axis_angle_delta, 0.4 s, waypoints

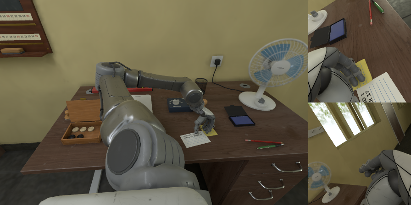R 617 9 1074, -19 90 -38, 95 26 14, 104, tips 9 -10 133, 25 112 135, 7 113 135, -11 113 131. L 332 585 749, -13 -10 -99, -96 -25 15, 40, tips 14 -22 134, 25 -78 135, 6 -78 134, -11 -80 131. Camera 58 88 1285, 6 82 -58, 100 -7 0

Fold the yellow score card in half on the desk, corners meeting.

right position: 0.1 0.1 0.0
left position: -0.7 -0.2 -0.3; rotation: -0.40 0.92 -0.06 1.3; gripper: 6.6; thumb: -0.2 1.0 0.0; index: 0.1 -1.8 0.1; middle: 0.1 -2.0 0.3; ring: 0.0 -1.0 0.0
